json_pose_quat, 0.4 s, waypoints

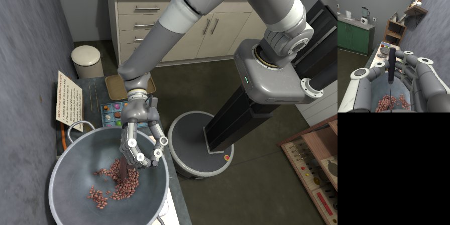R 571 373 434, -10 98 -17, 95 14 27, 9, tips 0 -22 175, 30 11 178, 0 11 178, -30 11 177. Base. Camera 615 505 950, -21 -47 -86, -98 11 18
{"arm": {"position": [0.571, 0.373, 0.434], "rotation": [0.412, -0.429, -0.633, -0.496], "gripper": 0.009, "thumb": [0.000, -0.022, 0.175], "index": [0.030, 0.011, 0.178], "middle": [0.000, 0.011, 0.178], "ring": [-0.030, 0.011, 0.177]}, "base": [0.000, 0.000, 0.000]}

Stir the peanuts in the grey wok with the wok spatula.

{"arm": {"position": [0.599, 0.371, 0.439], "rotation": [0.393, -0.369, -0.632, -0.556], "gripper": 0.000, "thumb": [0.000, 0.006, 0.163], "index": [0.030, -0.005, 0.170], "middle": [0.000, -0.007, 0.169], "ring": [-0.030, -0.004, 0.171]}}
